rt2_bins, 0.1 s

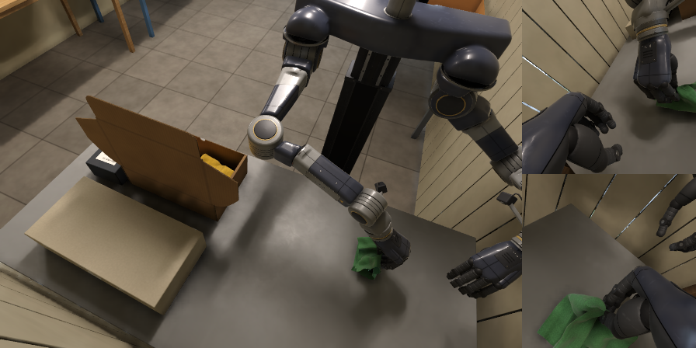R 432 204 857, 0 0 -100, 0 100 0, 0, tips 16 38 124, 21 52 126, 7 50 126, -12 47 121, -27 48 109. L 466 352 955, 13 -12 -98, -73 66 -18, 24, tips 15 -27 124, 21 -66 126, 4 -67 125, -13 -67 121, -27 -69 110. Base. Camera 858 -24 1642, -55 -21 -81, -40 92 4

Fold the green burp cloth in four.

0 128 126 134 128 128 128 255 128 128 128 128 128 128 128 128 128 128 128 128 128 128 128 129 126 126 126 125 126 190 128 128 128 128 128 128 128 128 128 128 128 128 128 128 128 128 128 128
